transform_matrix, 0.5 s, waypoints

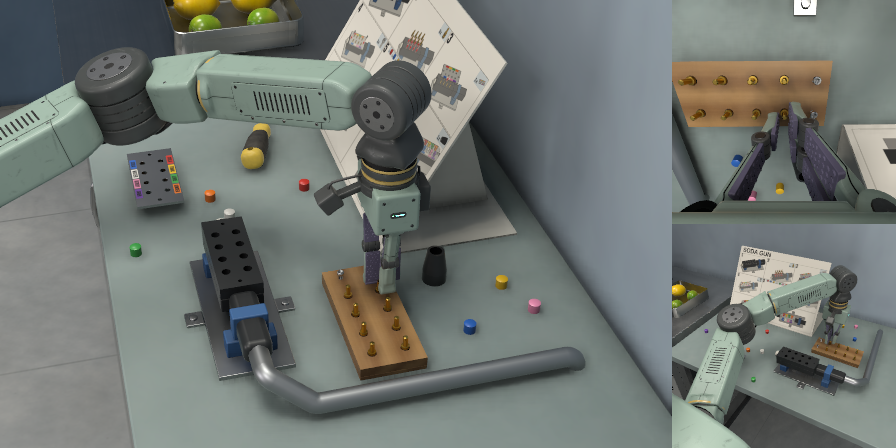R 833 -90 43, 0 1 -100, -1 100 1, 11. Camera 521 -1103 905, 19 78 -60, 97 -24 0
matrix: -1.000 -0.006 0.000 0.833 -0.006 1.000 0.006 -0.090 0.000 0.006 -1.000 0.043; gripper: 0.011

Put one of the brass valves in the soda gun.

matrix: -1.000 0.000 0.000 0.832 0.000 1.000 0.000 -0.091 0.000 0.000 -1.000 0.043; gripper: 0.000
